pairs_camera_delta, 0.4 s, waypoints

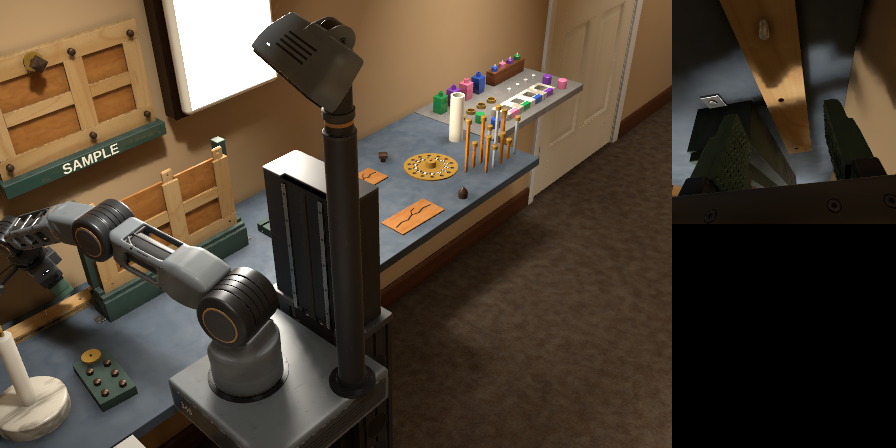R -669 147 1742, 28 64 71, -70 -38 61, 60. Base. Camera 1964, -5 -83 -56

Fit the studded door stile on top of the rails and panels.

position x=-9 y=+30 z=+5 | base forward=+0 left=+0 turn_left=+0.0
